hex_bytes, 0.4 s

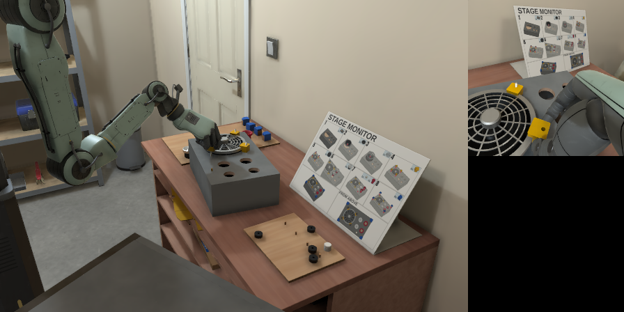R -93 581 1259, 20 91 37, 88 -1 -47, 11, tips 20 36 148, 20 79 150, 8 54 76, -13 51 68. Base. Camera 747, -1 45 90, 100 2 0

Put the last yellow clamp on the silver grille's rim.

7BC7FC867800800800FFF800800800800800800800800800800800800800800800
